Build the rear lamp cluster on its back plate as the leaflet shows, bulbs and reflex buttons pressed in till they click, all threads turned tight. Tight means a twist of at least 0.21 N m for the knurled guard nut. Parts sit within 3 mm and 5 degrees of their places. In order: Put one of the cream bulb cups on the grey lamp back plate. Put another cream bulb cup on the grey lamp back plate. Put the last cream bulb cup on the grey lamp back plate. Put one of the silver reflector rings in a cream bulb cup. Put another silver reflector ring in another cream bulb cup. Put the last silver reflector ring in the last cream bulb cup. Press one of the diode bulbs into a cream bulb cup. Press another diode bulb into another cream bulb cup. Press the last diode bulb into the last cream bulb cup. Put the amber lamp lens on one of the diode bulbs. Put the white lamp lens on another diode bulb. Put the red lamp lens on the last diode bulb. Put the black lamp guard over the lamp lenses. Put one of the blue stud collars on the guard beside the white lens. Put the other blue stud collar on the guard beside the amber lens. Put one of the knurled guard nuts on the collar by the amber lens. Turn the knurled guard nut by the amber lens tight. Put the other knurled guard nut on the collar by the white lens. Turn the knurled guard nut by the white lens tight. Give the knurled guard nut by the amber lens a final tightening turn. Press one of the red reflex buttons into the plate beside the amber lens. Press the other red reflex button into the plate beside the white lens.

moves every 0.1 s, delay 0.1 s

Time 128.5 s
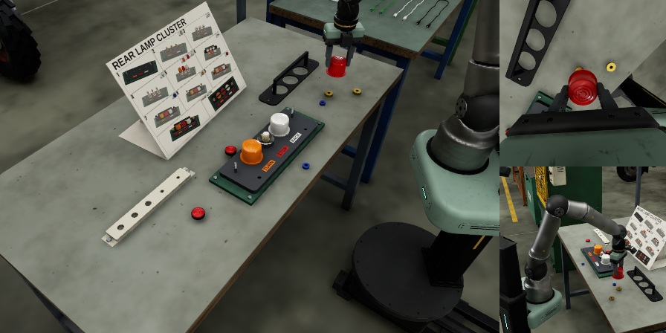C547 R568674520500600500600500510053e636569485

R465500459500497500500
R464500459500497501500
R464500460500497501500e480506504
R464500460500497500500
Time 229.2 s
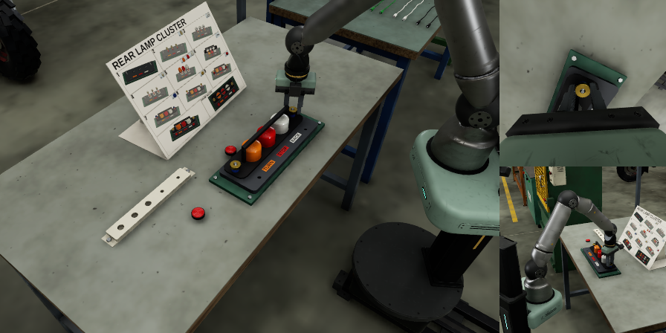C547 R535692489500600500595500470027e601575467

R500500500500553500500e497500490
R500500500500553500500
R500500500500552500500
R500500500500545500500
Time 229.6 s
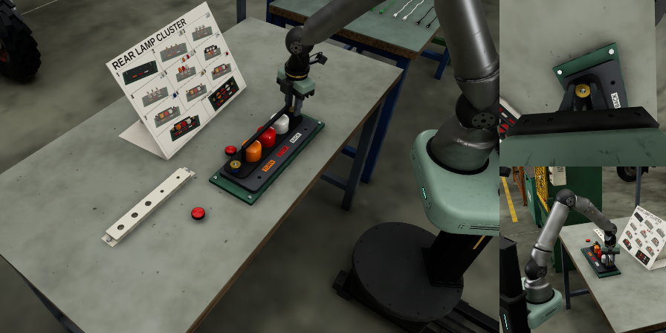C547 R535692489500600500544500410027e599575462

R500500500500535500500
R500500500500520500500
R500500500500507500500
hold
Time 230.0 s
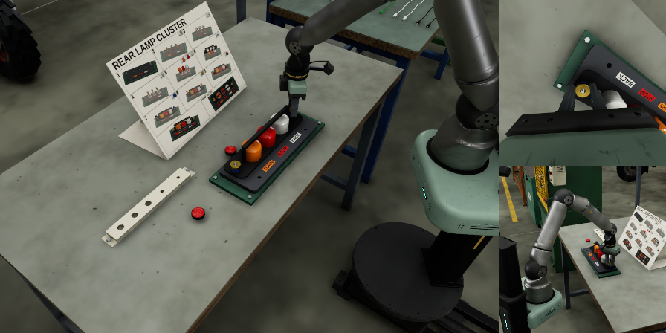C547 R535692489500600500502500400027e598575459

hold
R500497500500485500510
R500493500500469500506
R501491500500458500500
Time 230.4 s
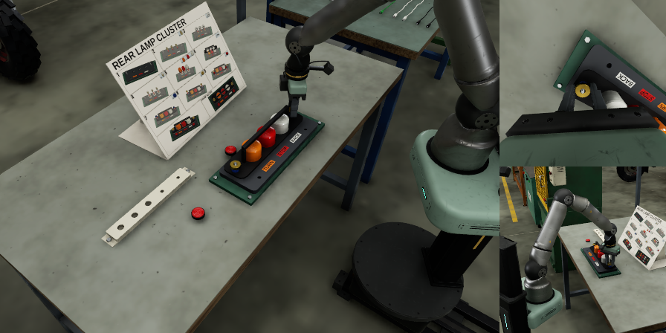C547 R535691489500600500517500402035e599575461

R501492500500451500500
R500492500500448500500e509497513
R500492500500447500500e508497514
R500495500500447500500e506499512
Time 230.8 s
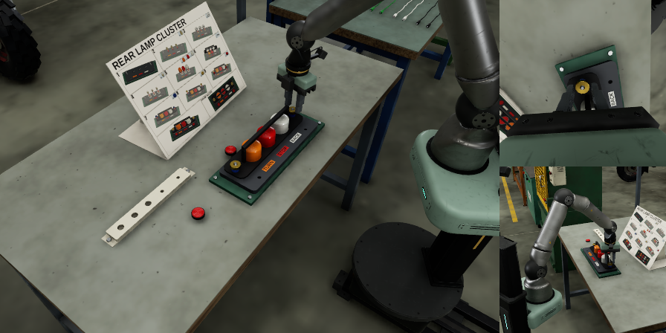C547 R535688489500600500580500439033e603573466

R499499499500447500500
R500500500500447500500
R500500500500447500500
R500500500500447500500
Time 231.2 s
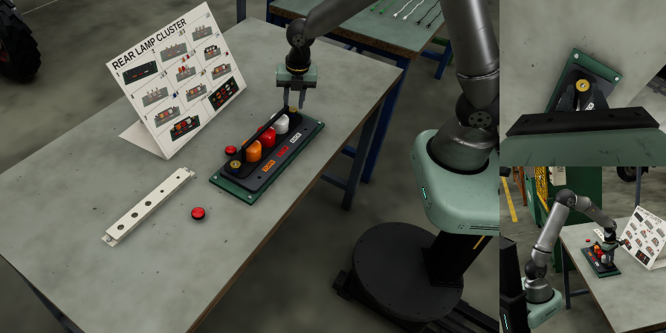C547 R535687489499600500599500516033e605573470

R500501500500447499500
R500500500500447499500
R500500500500447500500e505502515
R500500500500447501500
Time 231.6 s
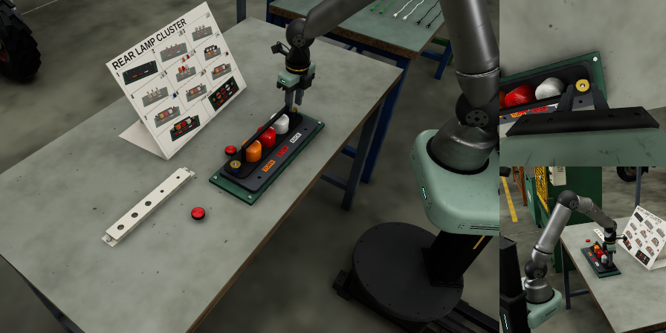C547 R535687489500600500556500583033e607574476

R500500501500447500500
R500500500500447500500
R500500500500448500500
R500500500500448500500
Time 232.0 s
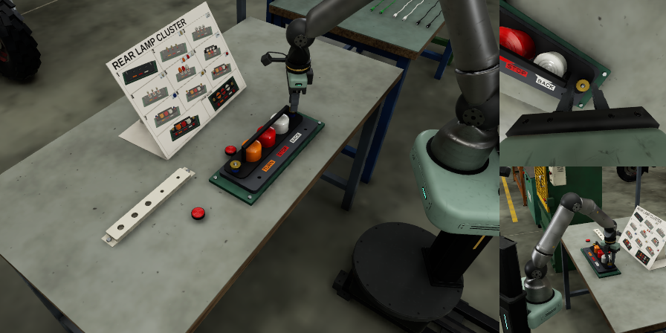C547 R535687489500600500479500598033e608575481

R500501499500447500500e504505517
R500504500500447500500
R500506500500447500500
R500508500500447500500
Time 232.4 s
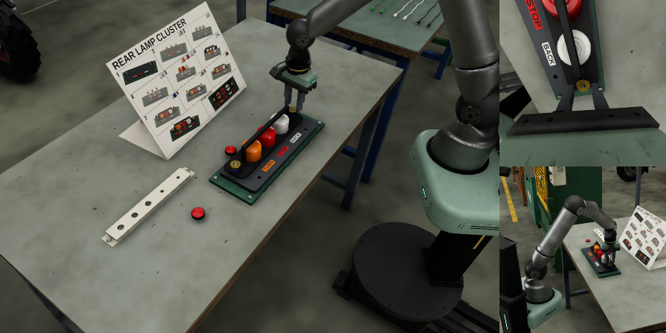C547 R535688489500600500415500552033e610578489

R500508501500449500500
R500508500500455500500e501511520
R500508499500464500500
R500505500500480500500
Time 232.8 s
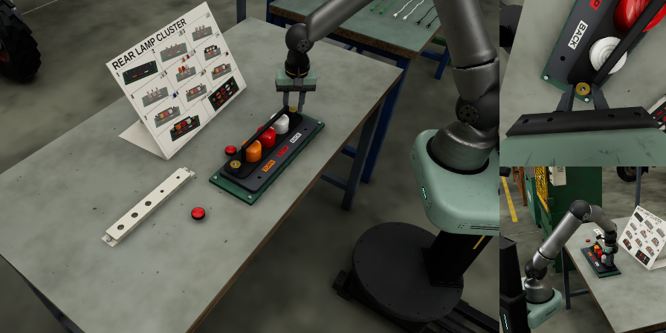C547 R535691489500600500402500482033e610583497

hold
hold
hold
R500500500500515500484
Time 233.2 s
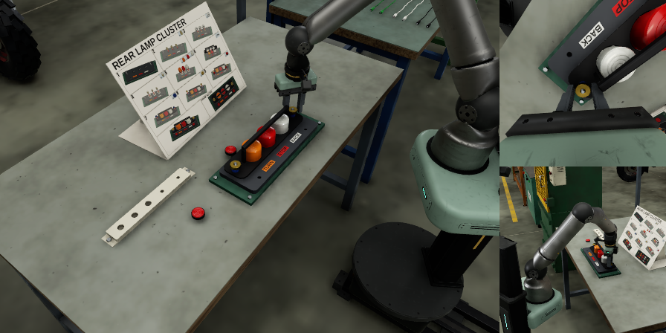C547 R535692489500600500404500471033e610583498

R500500500500530500500
R500500500500542500500
R501500500500550500500
R501500500500552500500
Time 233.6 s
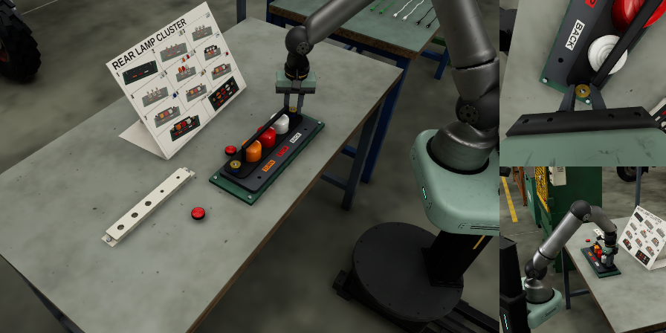C547 R535692489500600500402500521027e608580491

R501500500500553500500
R501500500500553500500e496495485
R501500500500553499500
R501500500500553499500
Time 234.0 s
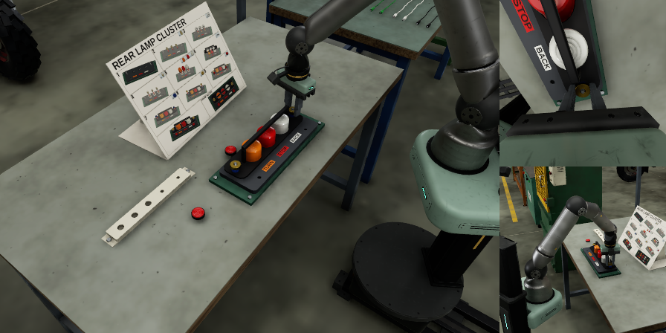C547 R535692489499600500447500585027e606578484

R501500500500553499500
R501500500500553500500
R501500500500553500500
R501500500500553499500
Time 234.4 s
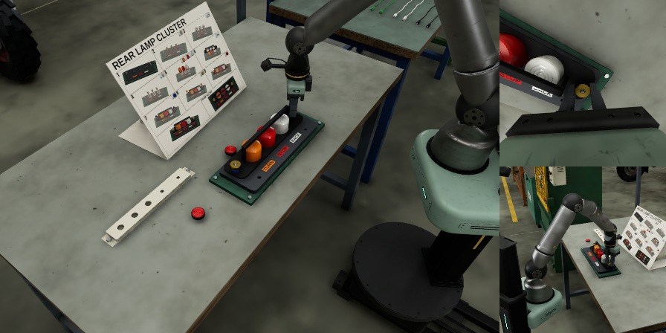C547 R535692489499600500525500597027e604576477

R501500500500553499500
R501500500500553500500e497499490
R501500500500553500500
R501500500500552500500
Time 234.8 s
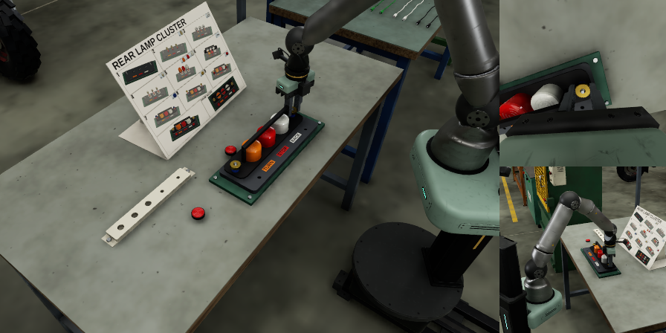C547 R535693489500600500588500548027e602575471

R501500500500553500500
R501500500500553500500
R501500500500553500500
R501500500500553500500
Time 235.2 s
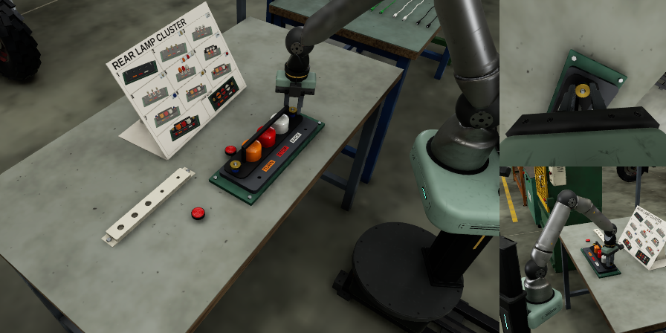C547 R535693489500600500595500470027e600575465

R501500500500553500500
R500500500500553500500
R500500500500552500500e496501490
R500500500500545500500
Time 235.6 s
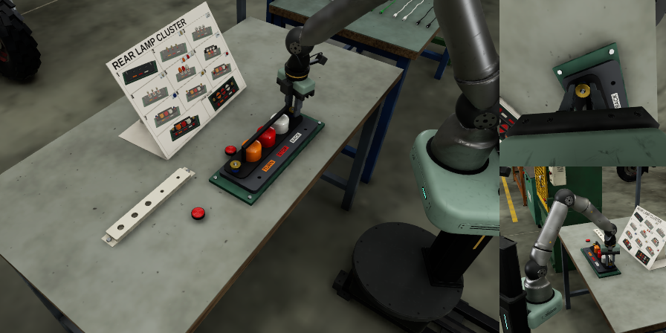C547 R535693489500600500544500410027e598575460

R500500500500535500500
R500500500500520500500
R500500500500507500500
hold
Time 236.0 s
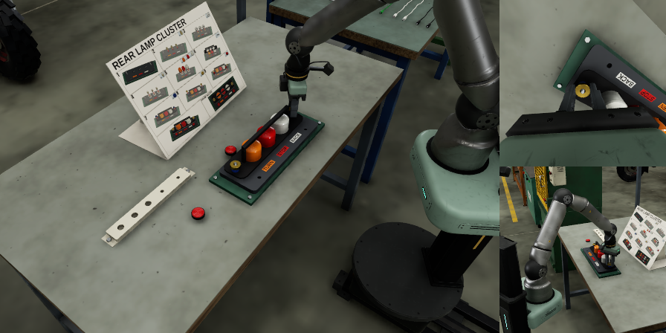C547 R535693489500600500502500400027e597576458

hold
R500496500500485500510
R500493500500469500507
R500489500500458500500
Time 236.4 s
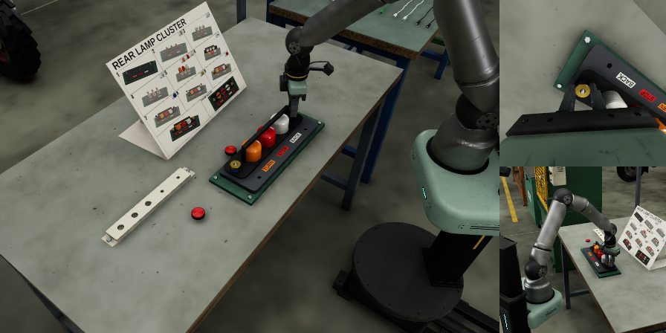C547 R535693489500600500517500402027e598575459

R500486500500451500500
R500485500500448500500
R501488499500447500500
R500496500500447500500
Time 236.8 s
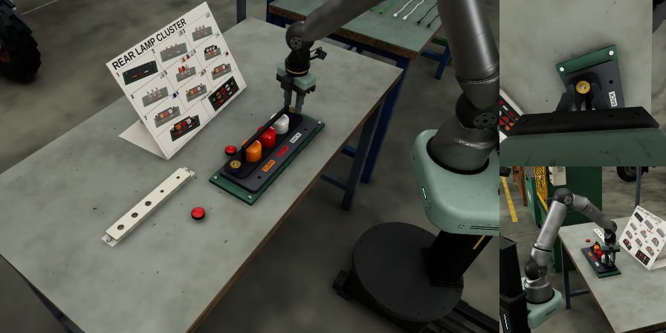C547 R535688489500600501579501439034e602573463

R501499500500447499500e505500514
R500500500500447499500
R500501500499448500500
R500501499499448500500
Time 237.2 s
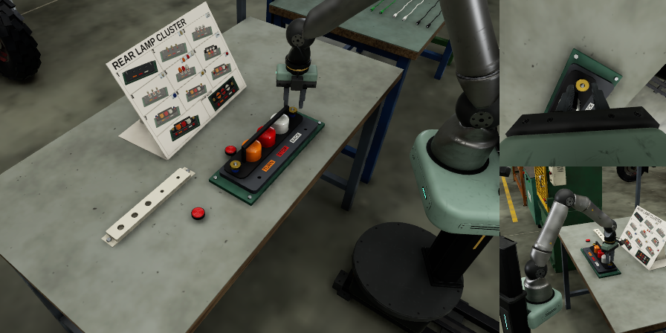C547 R535687489500600500599500516034e604573468

R500500500500447500500
R500500500500447500500
R500500500500447500500
R500500500500447500500
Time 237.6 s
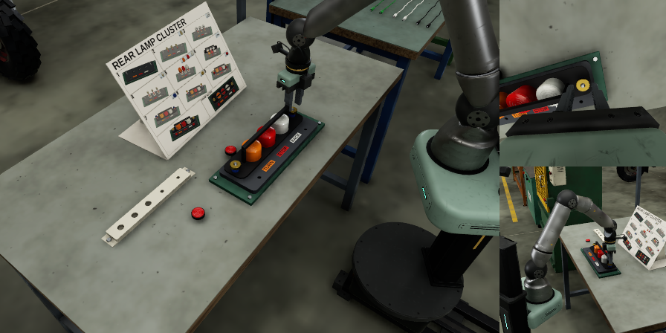C547 R535687489500600500557500582034e606574473

R500500500500449500500
R500500500500455500500e504502513
R500502500500465500500
R500511501500480500500
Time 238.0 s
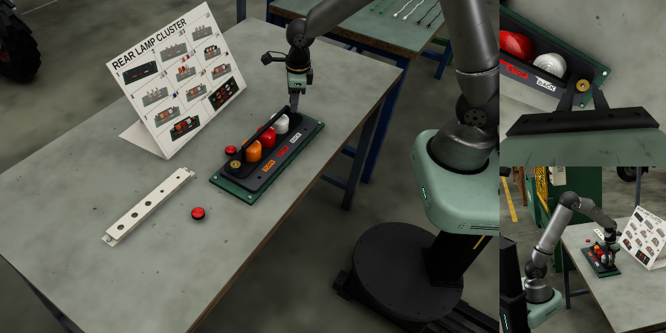C547 R535687489500600500489500599034e607575478

R500519500
R500514500
hold
hold
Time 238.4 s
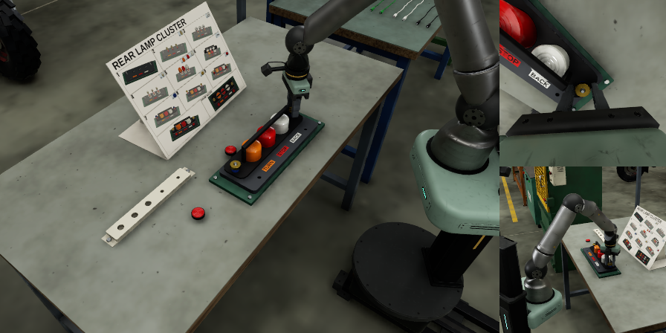C547 R535693489500600500477500597034e605577480

hold
hold
R500500500500500500467
hold
hold
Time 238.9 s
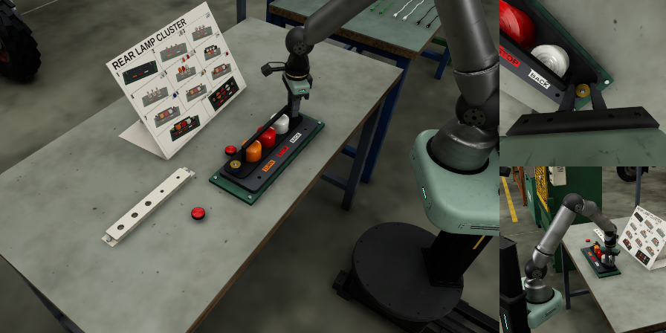C547 R535693489500600500478500597027e605577480

hold
R500500500500505500500
R500500500500515500500
R500500500500524500500
R500500500500531500500
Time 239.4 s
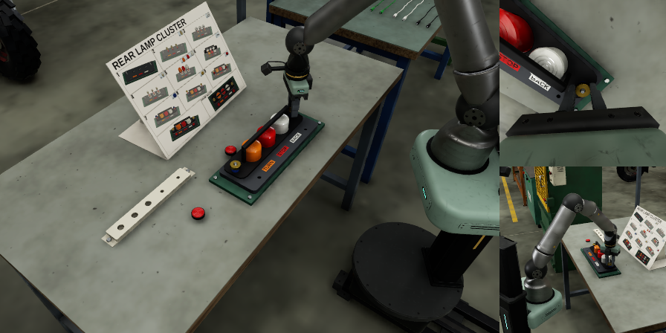C547 R535693489500600500493500600027e604576478

R500500500500535500500
R500500500500536500500
R500500500500536500500
R500500500500536500500
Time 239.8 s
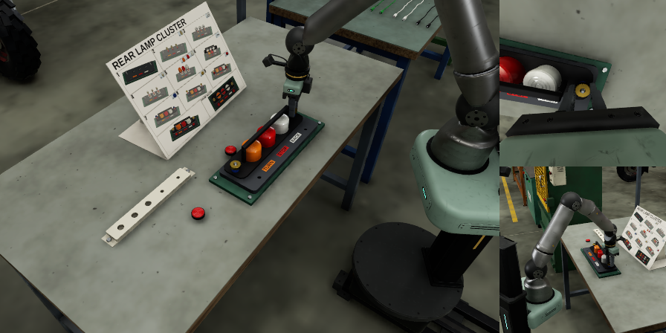C547 R535693489500600500544500590027e603576474

R500500500500536500500
R500500500500536500500e498500494
R500500500500536500500
R500500500500536500500
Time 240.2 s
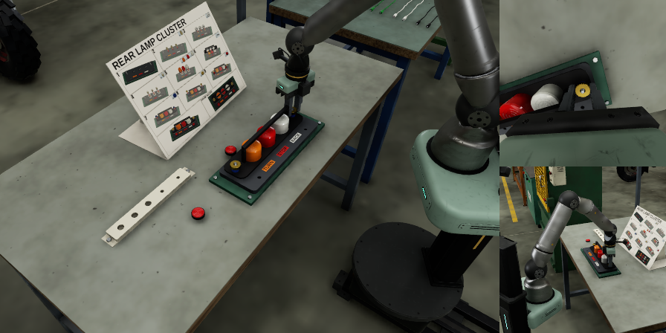C547 R535693489500600500585500553027e602575470

R500500500500536500500
R500500500500536500500
R500500500500536500500
R501500500500536500500
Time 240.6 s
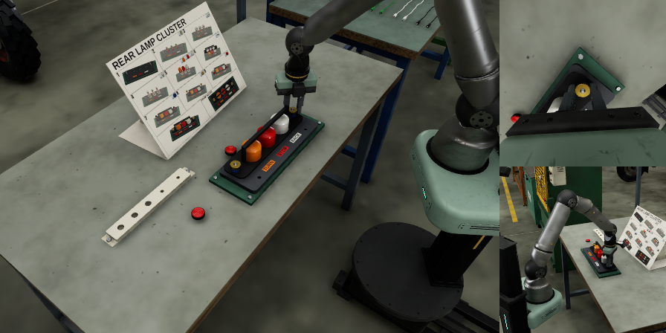C547 R535693489500600500600500501027e600575466

R501500500500536500500
R501500500500536500500
R501500500500537500500
R501500500500537500500
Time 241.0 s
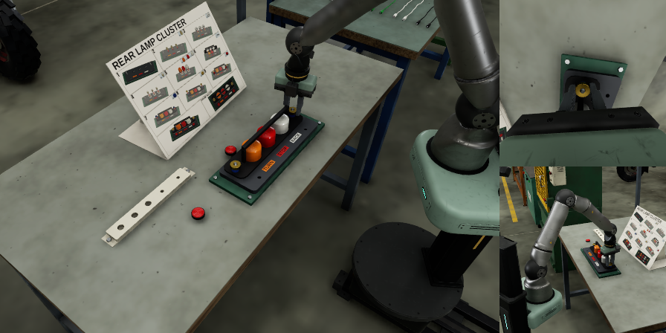C547 R535693489499600500586501450027e599575462

R501500500500531499500
R500500500500519499500
R500500499500510500500
R500500500500508500500
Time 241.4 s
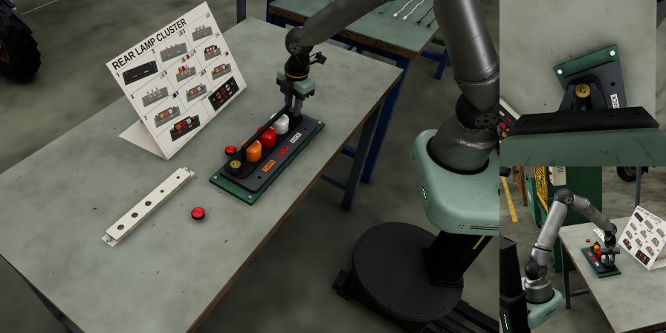C547 R535693489500600500561500421027e598575460

R500500500500508500500
R500500500500508500500
R501500500500507500500e501499502
hold
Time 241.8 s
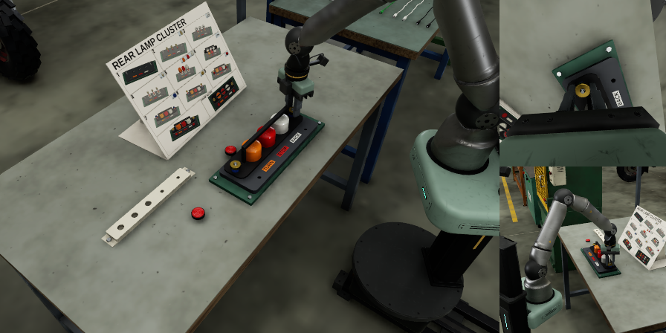C547 R535693489500600500552500415027e598575459

hold
hold
R500500500500501500510
R500500500500501500509
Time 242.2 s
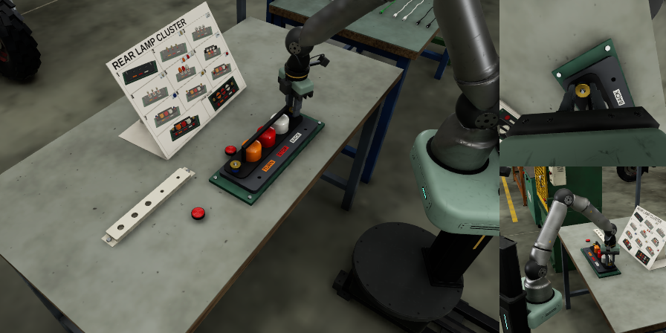C547 R535693489500600500551500414036e598575460

hold
hold
R500496500
R500488500
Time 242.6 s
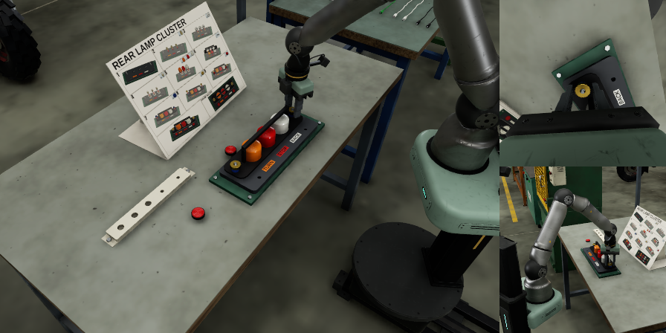C547 R535692489500600500550500413036e598575460

R499476498500498500500
R498463496500494500500
R494458491500487500500
R489461485500478500500
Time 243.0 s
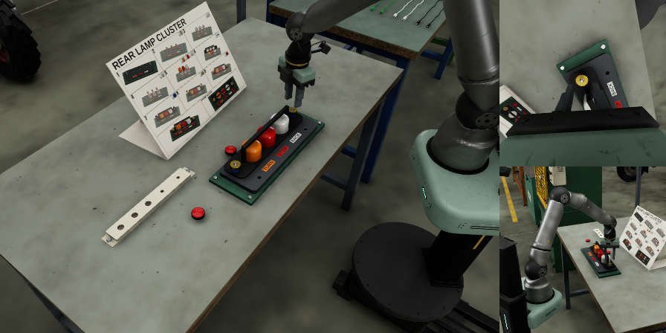C547 R534678487500600500559501419036e605571458

R485471480500472500500
R484482478500469499500
R484491477500468499500
R484496477500468500500
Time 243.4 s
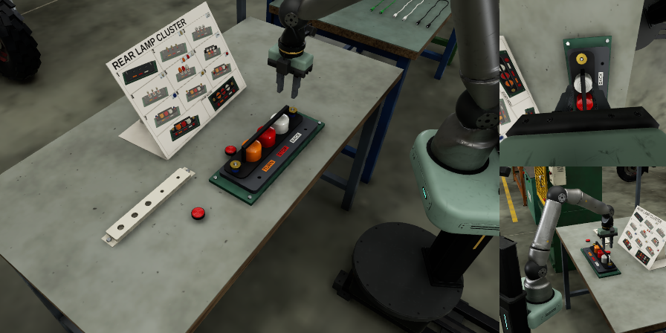C547 R527668477500600500589500454036e606571456

R484498477499468500500
R483500477499468500500
R484501478500468500500
R484500478500468500500
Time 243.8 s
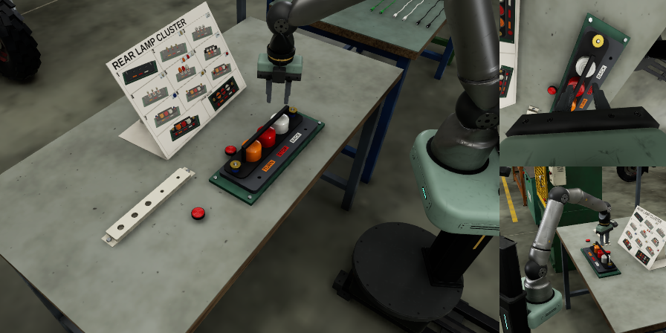C547 R520668468500600500600500502036e602573456

R483500477500468500500
R484500477500468500500
R484500478500469500500
R484500478500469500500
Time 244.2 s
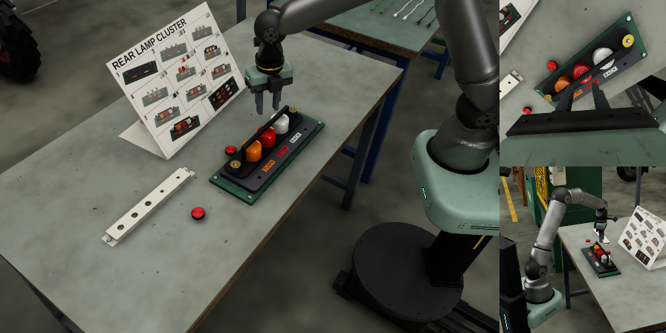C547 R513668458500600500587500549036e596576455

R484500478500468500500
R484500477500468500500
R484500478500468501500
R484501477499468500500e486511503
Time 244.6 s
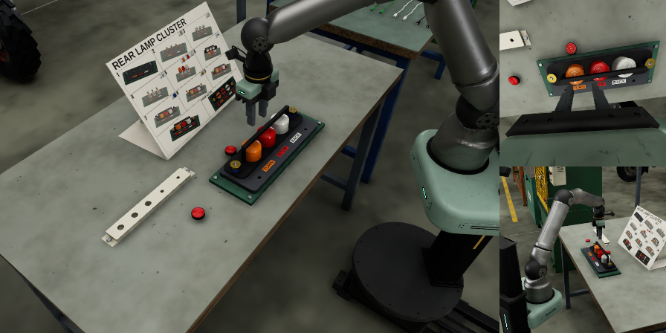C547 R505668448500600501554500584036e591580455

R484503478499468500500e484513503
R483506478500468500500e484514500
R484511477500469500500
R484520478500469500500
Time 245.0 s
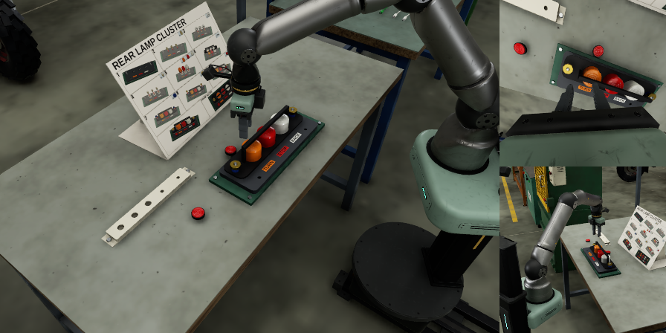C547 R498670438500600500508500600036e583586455

R487529481500473500500
R491534486500481501500
R495531493500490501500
R498524497500496500500
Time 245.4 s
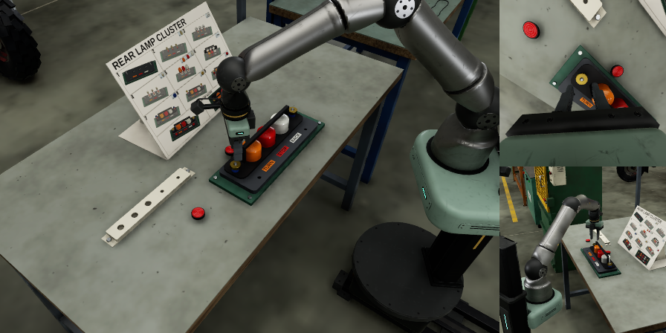C547 R494684432500600500478500597036e576594454

R499515499
R500508500
hold
R500501500
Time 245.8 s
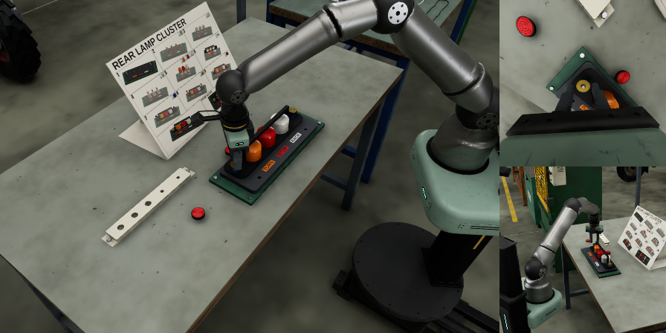C547 R494688431500600500477500597036e574595454

hold
hold
hold
R500504501
R500508501
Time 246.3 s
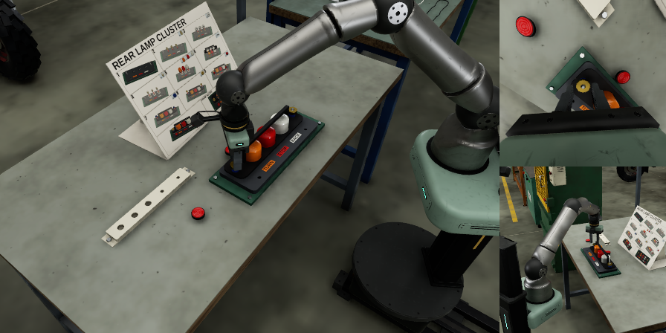C547 R494689431500600500477500597036e574596454

R500510500
R500508500
R500505500
hold
